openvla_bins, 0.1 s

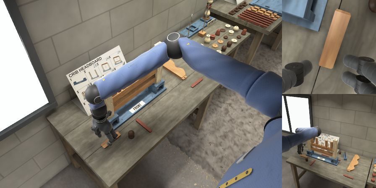R -201 245 1283, 0 67 74, 86 37 -34, 49, tips 0 -39 176, 15 32 178, -15 33 178. Base. Camera 1889, 1 -68 -74

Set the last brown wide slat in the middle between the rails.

127 128 128 126 137 138 74 128 129 128 128 129 128 128 128 128 128 128 128
